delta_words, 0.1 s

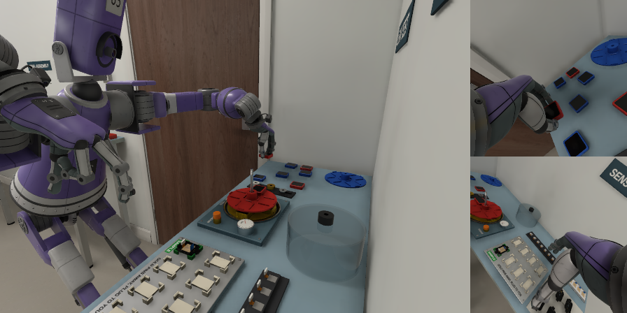R -220 159 338, 0 100 0, 99 1 -15, 96, tips 15 -12 123, 24 105 124, 6 106 125, -10 40 67. L 117 300 939, 1 100 0, -59 1 -80, 33, tips 15 -22 124, 23 -70 125, 6 -70 125, -10 -40 60. Base. Camera 1193, -1 31 95, 100 2 0

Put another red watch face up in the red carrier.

R right 0t500500500i499500500m500500500r500500500 L left 29 up 43 near 53 cw 15 close 15t501486498i499507498m500507498r500499497 B500500500
